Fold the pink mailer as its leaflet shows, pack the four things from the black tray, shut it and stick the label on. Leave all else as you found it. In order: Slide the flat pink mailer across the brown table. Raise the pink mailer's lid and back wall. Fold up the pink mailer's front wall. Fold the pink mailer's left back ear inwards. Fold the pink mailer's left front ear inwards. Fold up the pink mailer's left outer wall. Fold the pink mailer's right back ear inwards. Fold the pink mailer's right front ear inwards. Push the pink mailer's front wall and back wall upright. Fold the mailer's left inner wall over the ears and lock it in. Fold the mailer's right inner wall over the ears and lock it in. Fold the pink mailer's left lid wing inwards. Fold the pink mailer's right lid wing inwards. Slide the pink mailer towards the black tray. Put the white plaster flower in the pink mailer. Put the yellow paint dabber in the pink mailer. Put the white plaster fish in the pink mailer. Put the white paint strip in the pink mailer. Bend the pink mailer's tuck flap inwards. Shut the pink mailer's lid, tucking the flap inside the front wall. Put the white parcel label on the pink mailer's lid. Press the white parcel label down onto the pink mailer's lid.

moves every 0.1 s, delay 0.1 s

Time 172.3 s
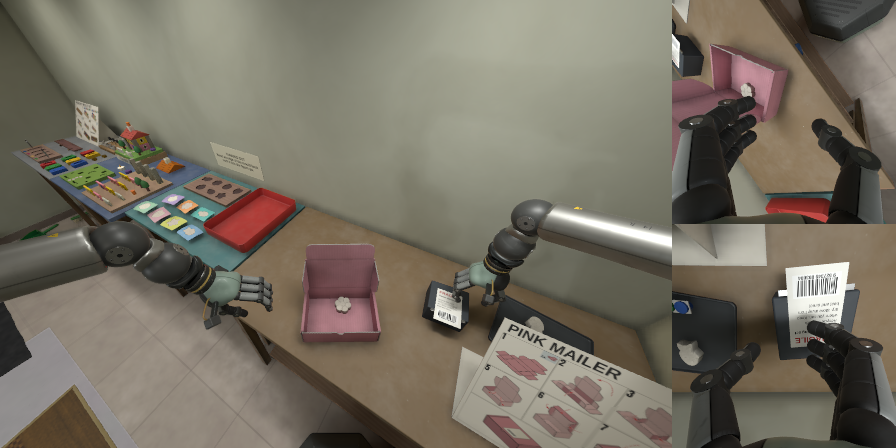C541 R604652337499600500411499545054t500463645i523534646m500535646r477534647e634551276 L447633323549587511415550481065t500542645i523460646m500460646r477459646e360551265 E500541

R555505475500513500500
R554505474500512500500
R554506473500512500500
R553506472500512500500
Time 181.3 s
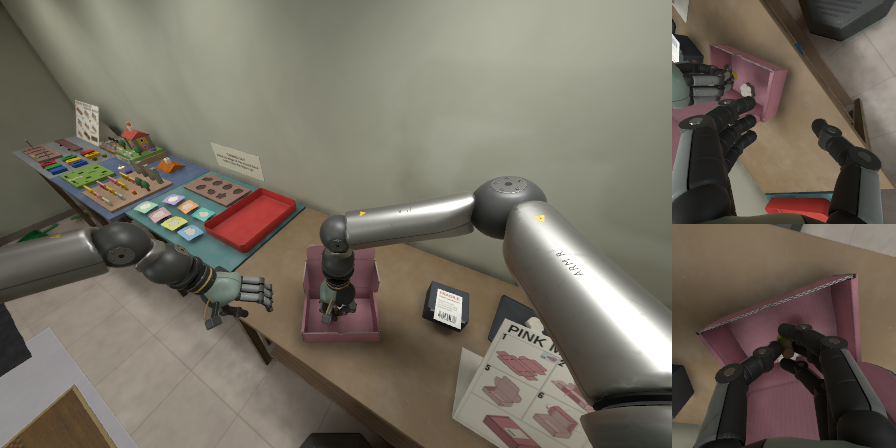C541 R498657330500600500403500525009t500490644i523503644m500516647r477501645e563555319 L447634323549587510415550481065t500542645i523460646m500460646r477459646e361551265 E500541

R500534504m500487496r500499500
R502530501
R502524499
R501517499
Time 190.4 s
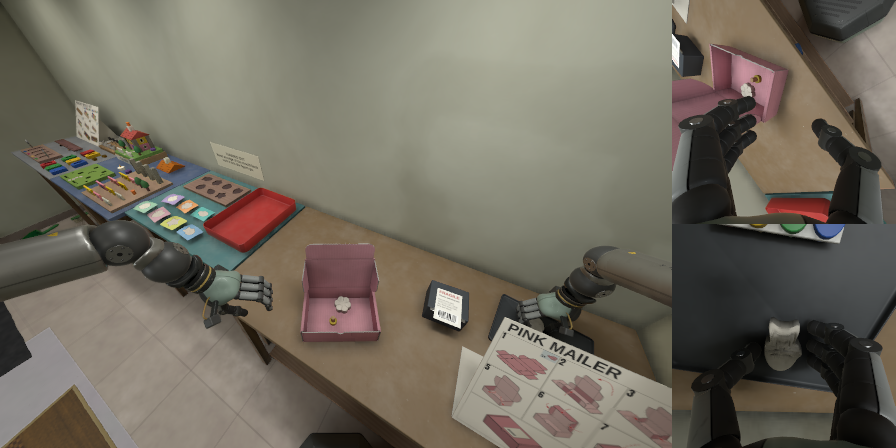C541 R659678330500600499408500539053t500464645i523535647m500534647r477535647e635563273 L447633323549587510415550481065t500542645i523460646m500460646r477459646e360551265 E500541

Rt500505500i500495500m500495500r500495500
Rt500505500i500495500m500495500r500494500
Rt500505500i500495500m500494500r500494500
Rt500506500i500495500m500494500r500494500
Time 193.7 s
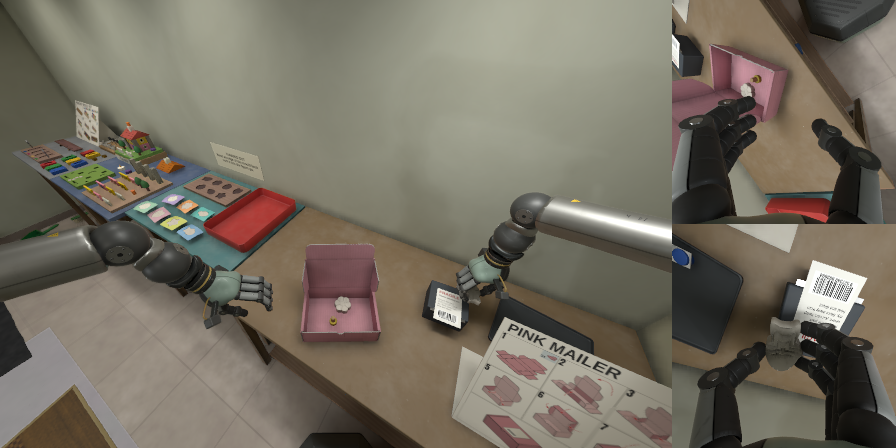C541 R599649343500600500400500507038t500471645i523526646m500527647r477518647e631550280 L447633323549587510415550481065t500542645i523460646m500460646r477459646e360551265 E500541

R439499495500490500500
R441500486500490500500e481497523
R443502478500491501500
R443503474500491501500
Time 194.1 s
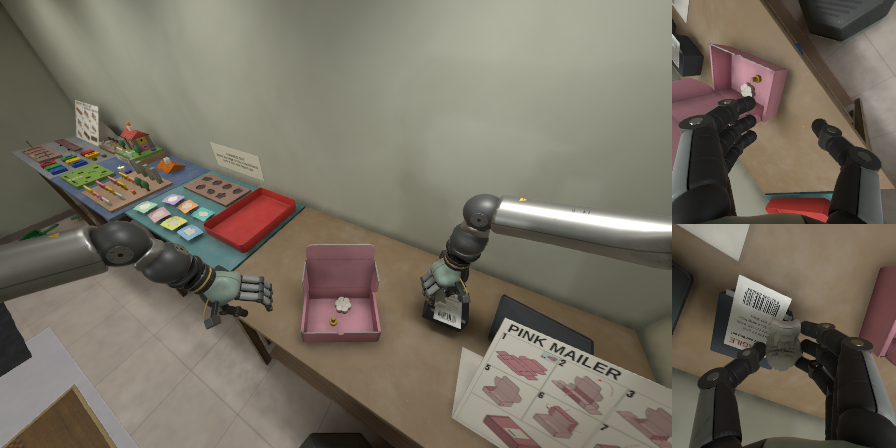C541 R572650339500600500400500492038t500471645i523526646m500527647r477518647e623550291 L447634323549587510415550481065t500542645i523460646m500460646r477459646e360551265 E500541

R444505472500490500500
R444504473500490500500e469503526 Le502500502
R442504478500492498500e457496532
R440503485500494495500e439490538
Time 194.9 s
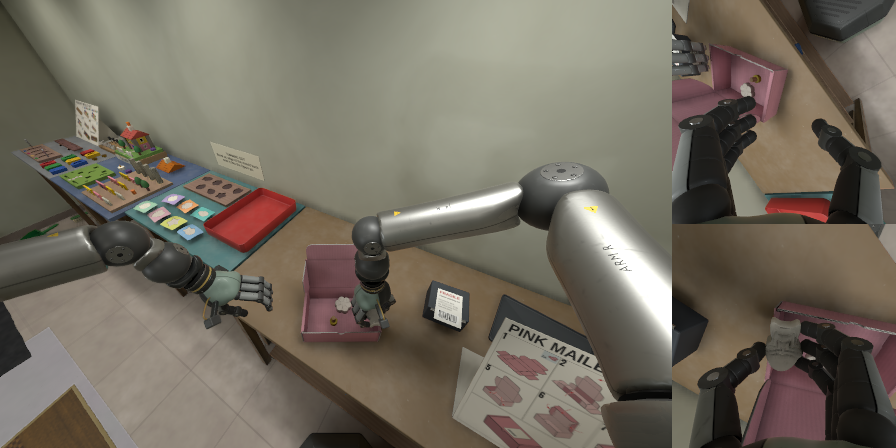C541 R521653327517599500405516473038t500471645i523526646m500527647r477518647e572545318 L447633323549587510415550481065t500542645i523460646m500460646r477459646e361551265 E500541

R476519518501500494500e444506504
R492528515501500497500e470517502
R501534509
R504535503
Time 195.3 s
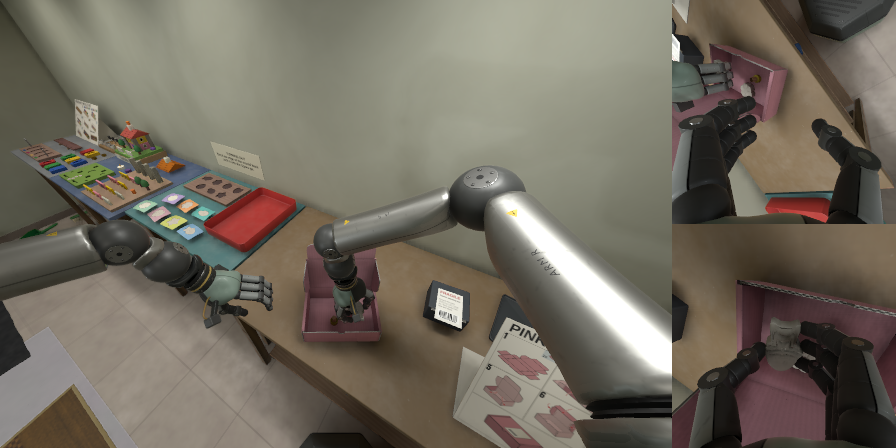C541 R514663334523597500406522473038t500471645i523526646m500526647r477518647e557548319 L447633323549587510415550481065t500542645i523460646m500460646r477459646e361551265 E500541

R502529500
R500520499
R500513498
R501506499e499509500
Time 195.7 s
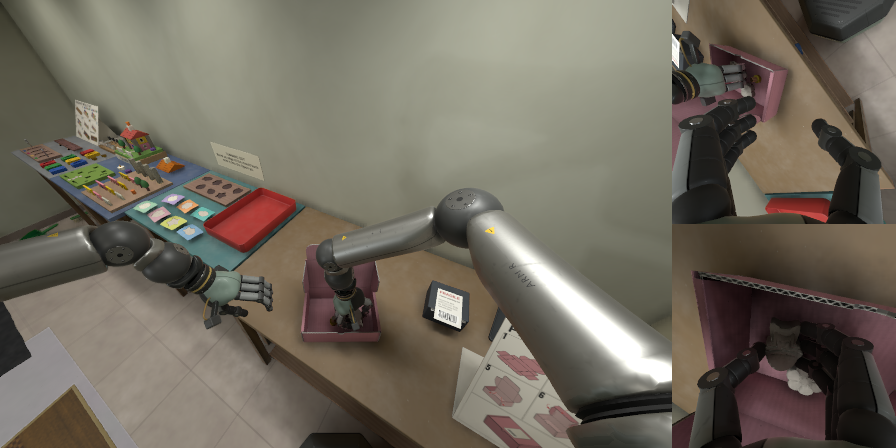C541 R514675334523597500406522473038t500471645i523526646m500526647r477518647e554558319 L447633323549587510415550481065t500542645i523460646m500460646r477459646e361551265 E500541

Re501506500
hold
hold
hold
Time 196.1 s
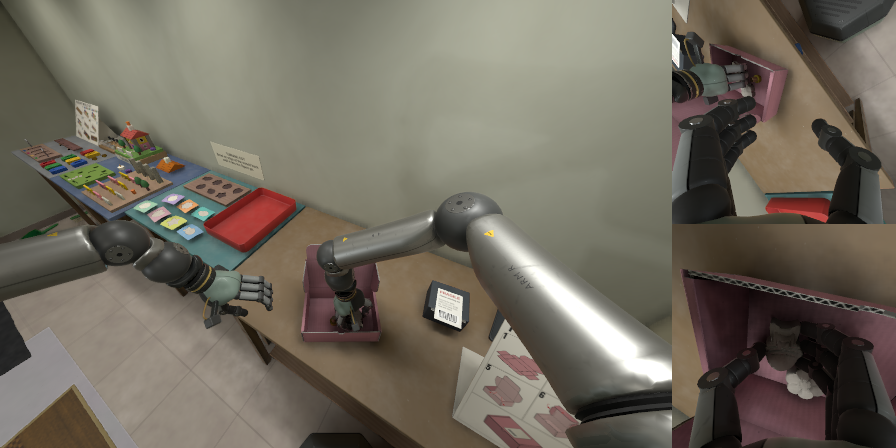C541 R514676334522597500406522473038t500471645i523526646m500526647r477518647e555560319 L447633323549587510415550481065t500542645i523460646m500460646r477459646e360551265 E500541

hold
R501499498
R502499498
hold
hold
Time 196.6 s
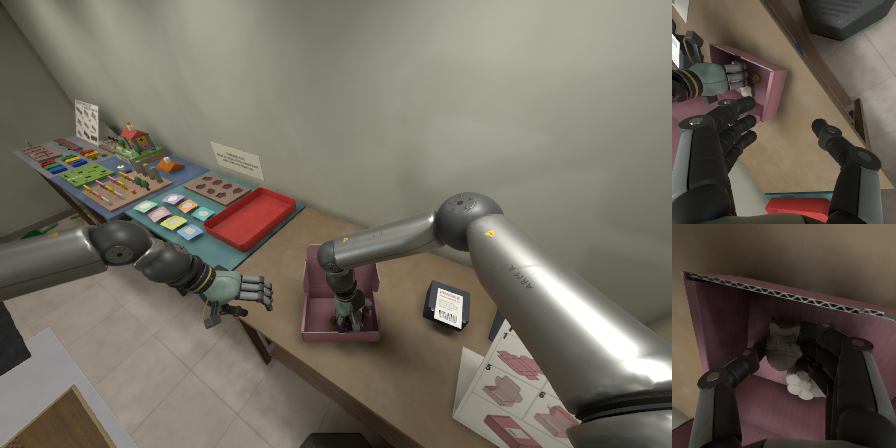C541 R515676334522597500406522473038t500471645i523526646m500526647r477518647e555560319 L447633323549587510415550481065t500542645i523460646m500460646r477459646e361551265 E500541

Rt500510498i500495499m500495499r500495499
Rt500504499i500498499m500498499r500498499
Rt500499500i500501500m500501500r500501500
hold
Rt500499500
Ri500501500m500501500r500501500
Rt500498500i500502500m500502500r500502500
Rt500496500i500504500m500504500r500504500
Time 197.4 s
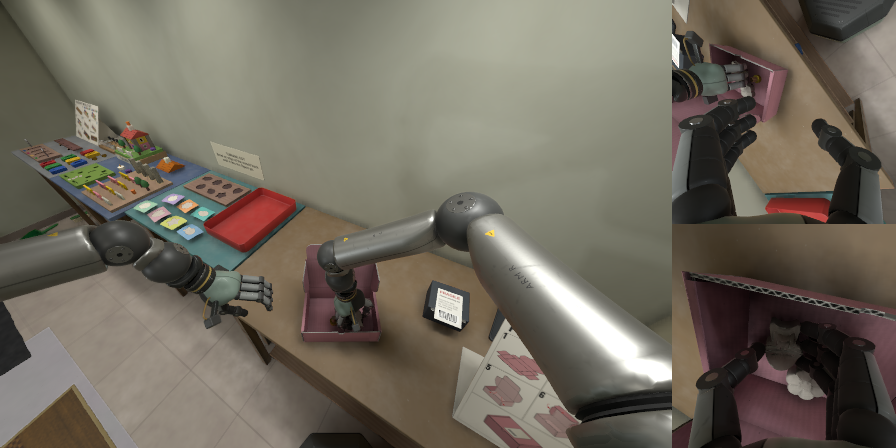C541 R515676334522597500406522473042t500469645i523527646m500528647r477520647e555560319 L447633323549587510415550481065t500542645i523460646m500460646r477459646e361551265 E500541

Rt500497500i500503500m500503500
Rt500499500i500501500m500501500r500504500
Rt500501500r500506500
Rr500507500
Ri500500501
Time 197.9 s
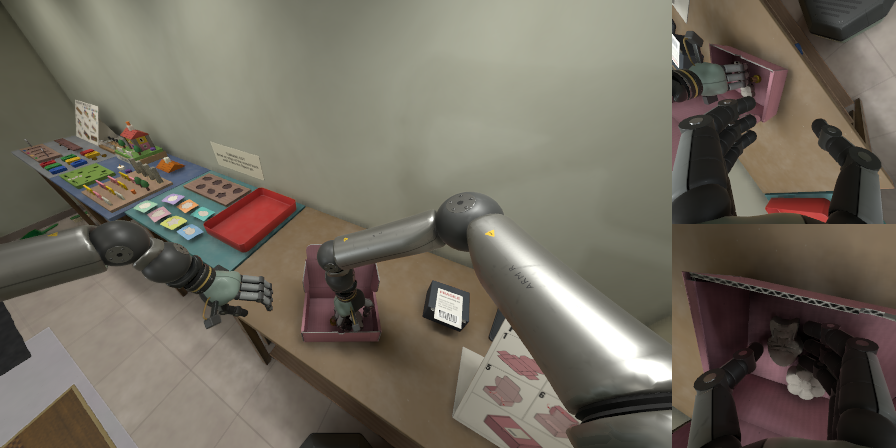C541 R515676334522597500406522473047t500466645i523530646m500531647r477525647e555560319 L447633323549587510415550481065t500542645i523460646m500460646r477459646e361551265 E500541

hold
hold
R501488499t500498500i500503500m500502500r500503500
R501475498t500496500i500505500m500504500r500505500
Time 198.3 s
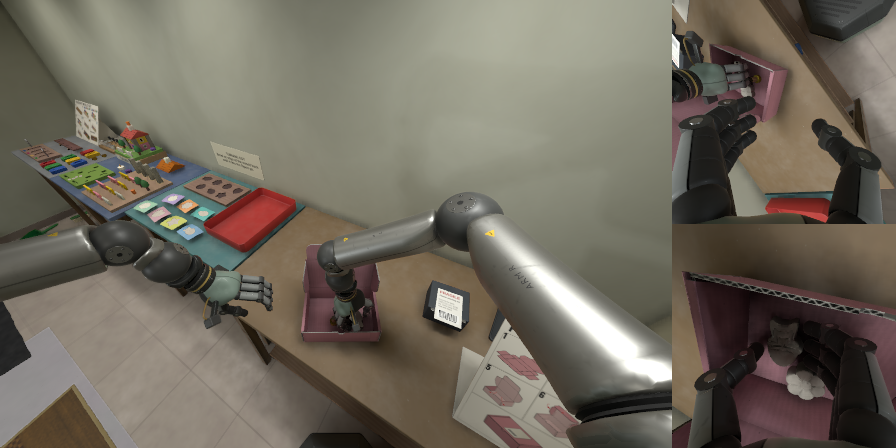C541 R515675334522597500406522473046t500467645i523530647m500531647r477530647e555560319 L447633323549587510415550481065t500542645i523460646m500460646r477459646e361551265 E500541

R500462496e506474501
R501455492500501501500e504462499
R506460486500503504500e519465498
R515471480500507508500e539478496
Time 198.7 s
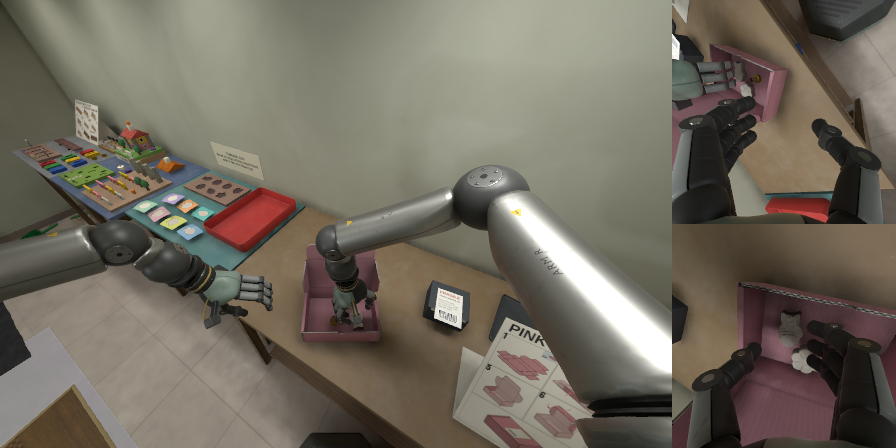C541 R515659332521598501406520474053t500464645i523535647m500534647r477535647e558548319 L447633323549587510415550481065t500542645i523460646m500460646r477459646e361551265 E500541

R531487482501513512500e565492491
R544497487501518515500e580504483
R553501491501523511500e581512476
R556502495501525506500e565509473
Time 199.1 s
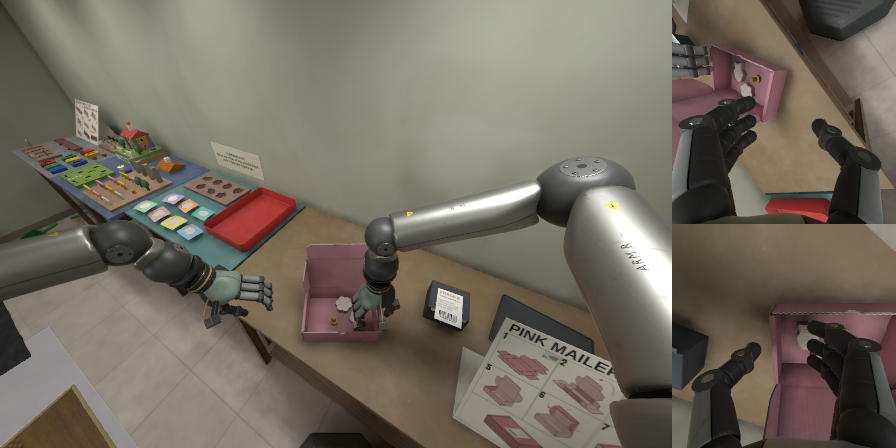C541 R531654325502600500400502501053t500464645i523535647m500535647r477535647e593544312 L447633323549587510415550482065t500542645i523460646m500460646r477459646e360551265 E500541

R556500504501526502500e554504472
R554496515500526501500e542500473
R555495521499527500500
R555494525500527500500
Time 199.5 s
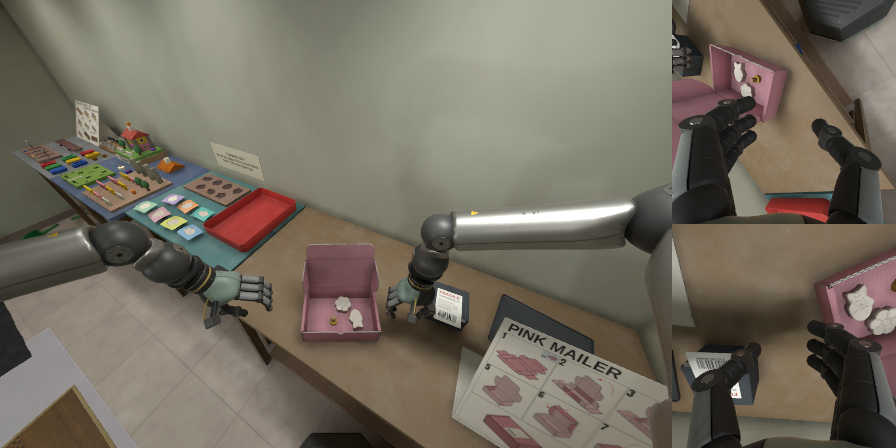C541 R553653330499600500406500535053t500464645i523535647m500535647r477535647e610545303 L447633323549587510415550481065t500542645i523460646m500460646r477459646e360551265 E500541

R555494525500527500500
R555494523500526500500
R555495517500526499500e518500482
R555497508500527499500e517500481
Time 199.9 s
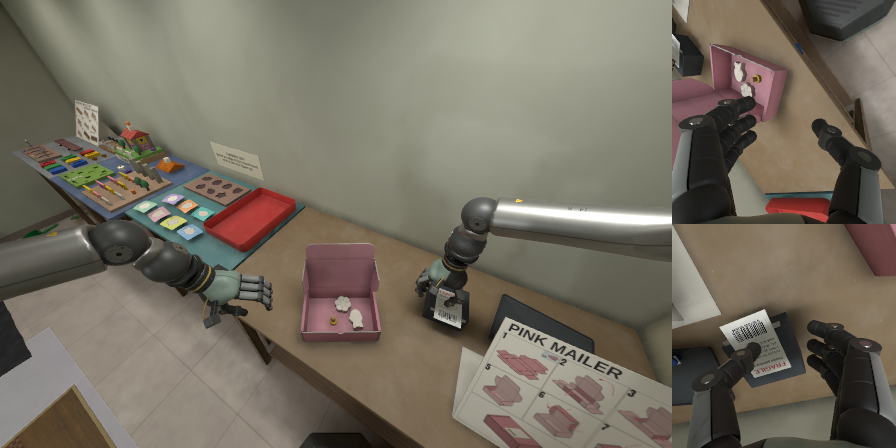C541 R577651341499600500428500570053t500464645i523535647m500535647r477535647e621546292 L447633323549587510415550481065t500542645i523460646m500460646r477459646e360551265 E500541

R555500495501527500500e521502474
R557502484501526500500
R558503479500526500500
R556504477500526500500
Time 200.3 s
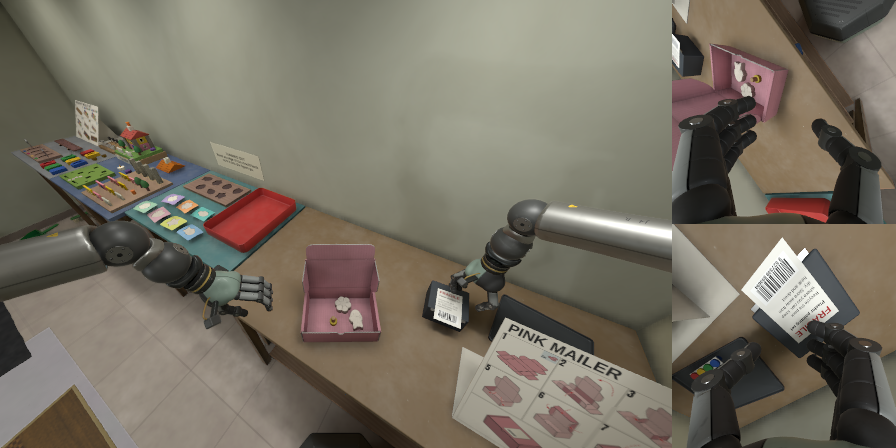C541 R602652338499600500462500592053t500464645i523535647m500535647r477535647e631547280 L447633323549587510415550481065t500542645i523460646m500460646r477459646e360551265 E500541

R554505474500527499500
R550505470500527499500
R546507465500526500500
R544508461500526500500
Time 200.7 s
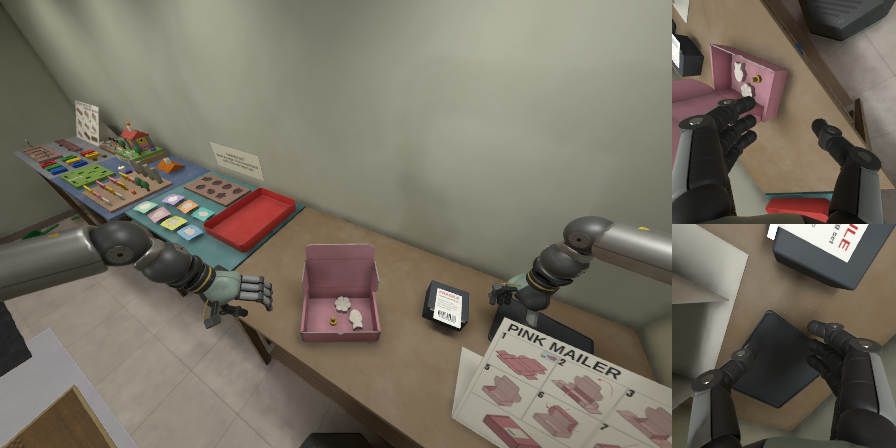C541 R625654326500600500502500600053t500464645i523535647m500535647r477535647e640551262 L447633323549587510415550481065t500542645i523460646m500460646r477459646e360551265 E500541

R544508459500527500500
R543508459500526500500
R543509459500527500500
R539508462500525499500
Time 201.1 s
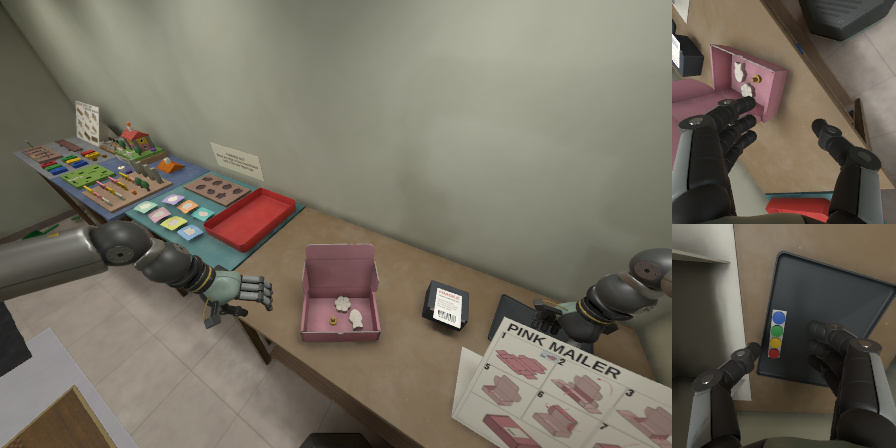C541 R647659307499600501546500589053t500464645i523535647m500535647r477535647e645556239 L447633324549587510415550481065t500542645i523460646m500460646r477459646e360551265 E500541

R525505475500515499500
hold
hold
R498499500499500500500
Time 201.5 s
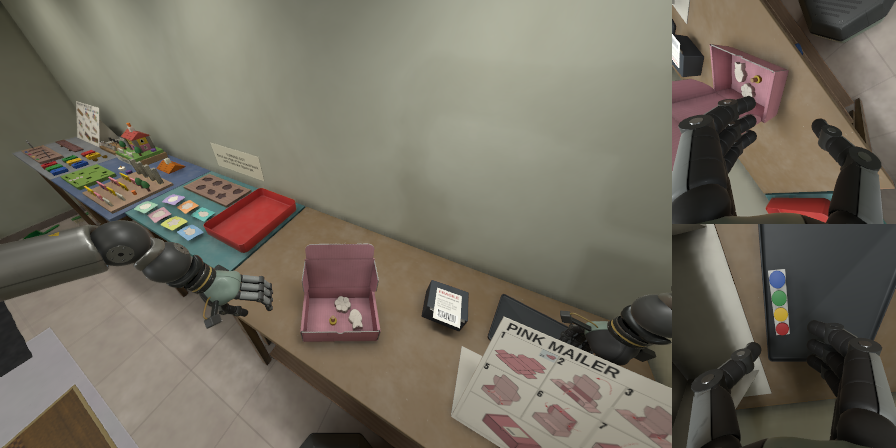C541 R654660301500600501558500582053t500464645i523535647m500535647r477535647e645557234 L447633324549587510415550481065t500542645i523460646m500460646r477459646e360551266 E500541

hold
hold
hold
hold
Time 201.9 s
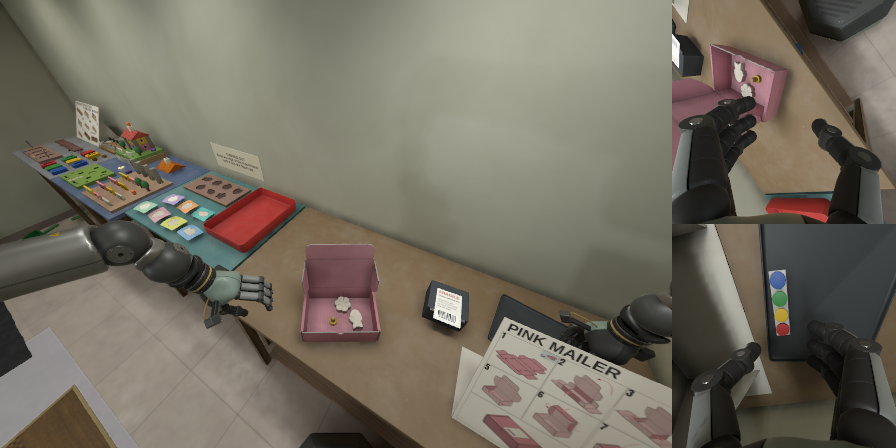C541 R654660301500600500558500581053t500464645i523535647m500535647r477535647e645557234 L447633324549587510415550481065t500542645i523460646m500460646r477459646e360551265 E500541

R499498500
hold
R498498500
hold
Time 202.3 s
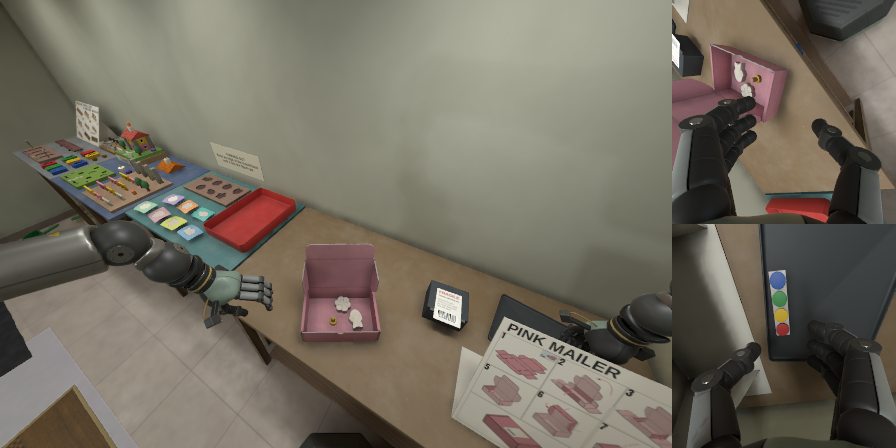C541 R654660301500600500558500581053t500464645i523535647m500535647r477535647e645557235 L447633324549587510415550481065t500542645i523460646m500460646r477459646e360551265 E500541

hold
R500499499
R497504501t500504500i500496500m500496500r500496500
R492512504498500501500t500507500i500493500m500493500r500493500
R489519505497500502500t500510500i500490500m500490500r500490500
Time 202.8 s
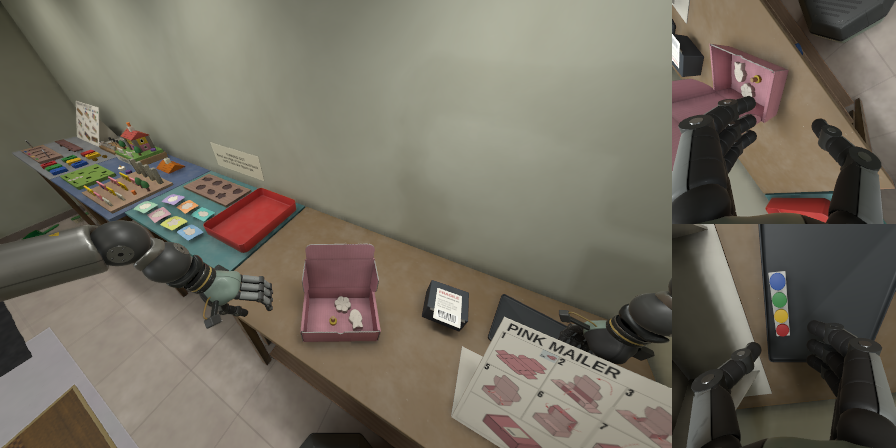C541 R653661301500600500558500581052t500464645i523534647m500534647r477534647e645557235 L447633324549587510415550481065t500542645i523460646m500460646r477459646e360551266 E500541

R490522505497500502500t500505500i500494500m500495500r500494500
R494522503t500506500i500495500m500495500r500495500
R497521500t500503499i500498499m500498499r500498499
R499518498t500507498i500496499m500496499r500496499
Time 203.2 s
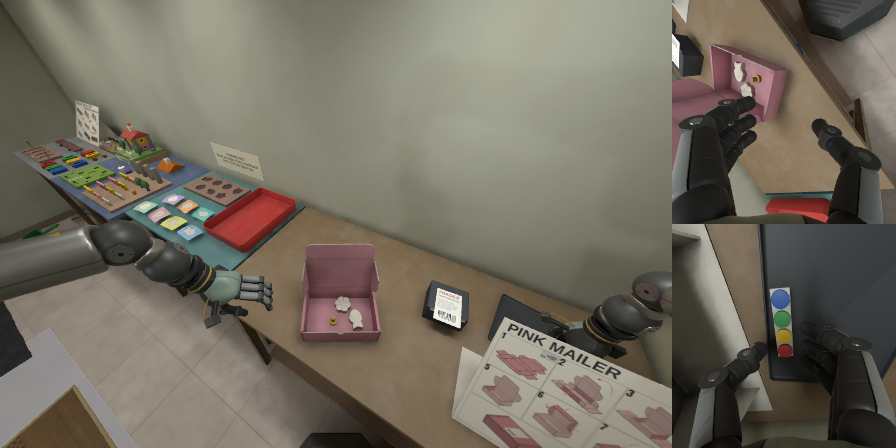C541 R649671303497600495558505581035t500472645i523525647m500525647r477525647e644557246 L447633323549587510415550481065t500542645i523460646m500460646r477459646e360551265 E500541

R499515498t500501500i500499500m500499500r500499500
R499509499t500504499i500498500m500499500r500498500
Rt500499501i500500501m500500501r500500501
hold
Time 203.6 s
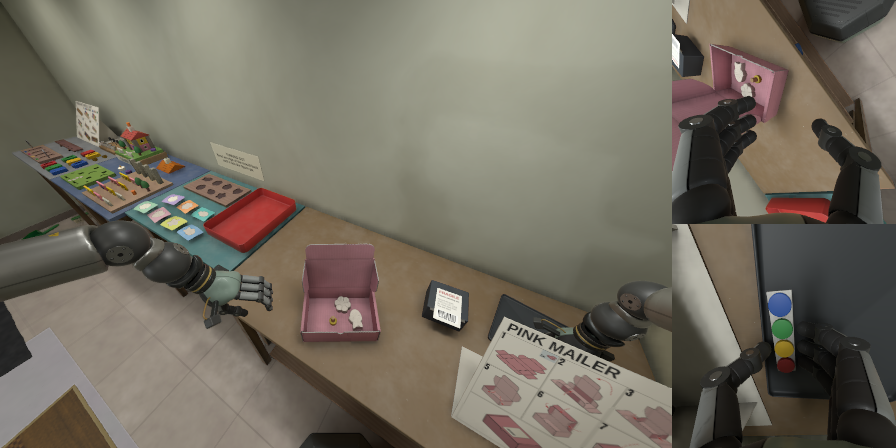C541 R649677303497600496558505581030t500475644i523523646m500524646r477523646e644558248 L447633324549587510415550481065t500542645i523460646m500460646r477459646e360551265 E500541

Ri500501500
hold
Rt500503501i500495500m500496500r500496500
Rt500505500m500494500r500494500
Rt500500499i500495500m500494500r500494500
R500500500t500499500i500494500m500494500r500494500
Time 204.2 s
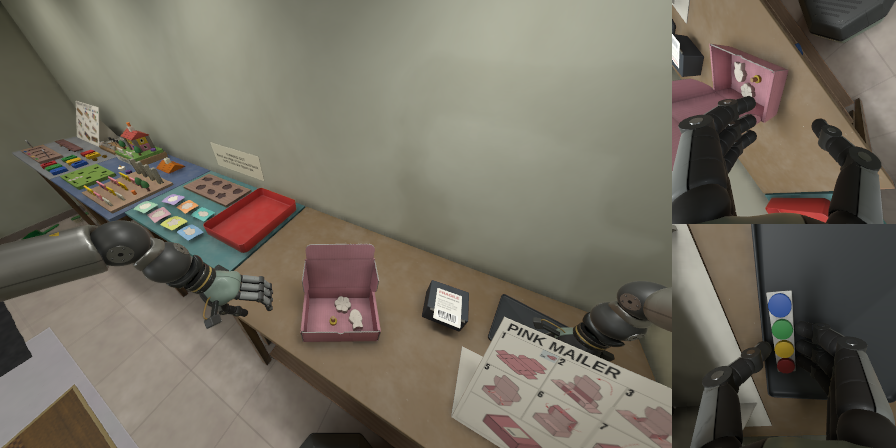C541 R649677303497600496558505581027t500476645i523520647m500521647r477521647e644558248 L447633324549587510415550481065t500542645i523460646m500460646r477459646e360551265 E500541

Ri500494500m500494500r500494500
Ri500494499m500494499r500494499
Ri500494499m500494499r500493499
Rt500503499i500498499m500499499r500498499
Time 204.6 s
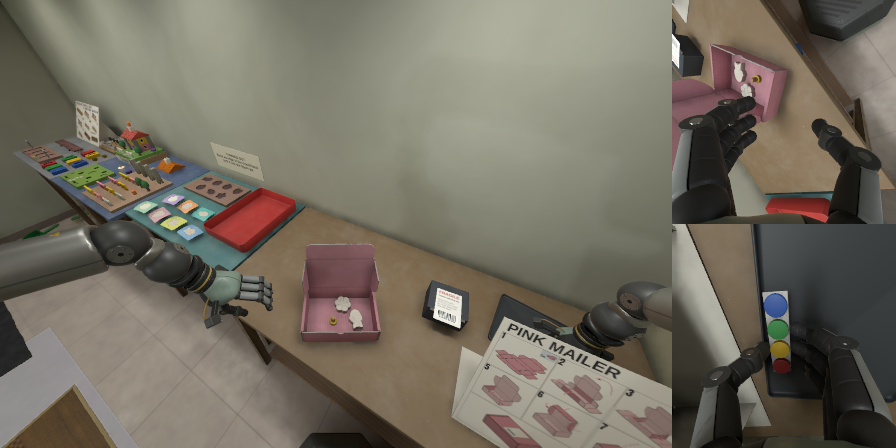C541 R649677303497600496558505581022t500475645i523515647m500514647r477514647e644558248 L447633324549587510415550481065t500542645i523460646m500460646r477459646e360551265 E500541

Rt500508498i500498499m500498499r500498499
Rt500512496i500496498m500496498r500497498
Rt500513496i500495498m500495498r500495498
hold
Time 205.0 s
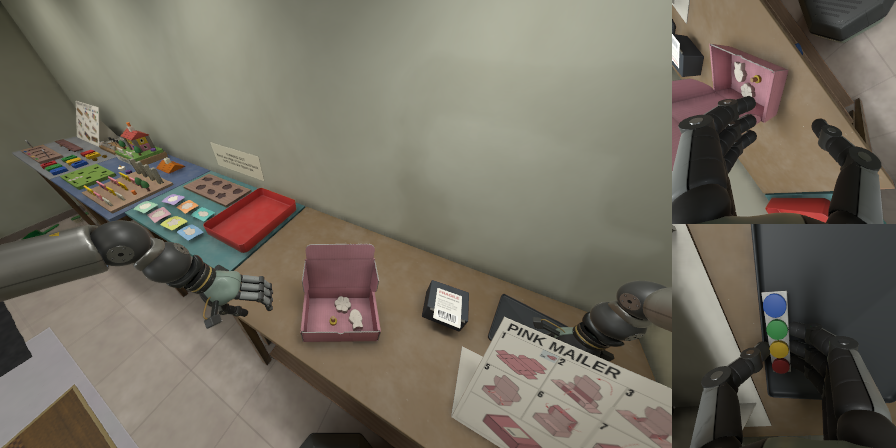C541 R649677303497600496558505581020t500476645i523514646m500513646r477513647e644558248 L447633324549587510415550481065t500542645i523460646m500460646r477459646e360551265 E500541

Rt500511497
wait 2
R500491499
R500481499
R498471500
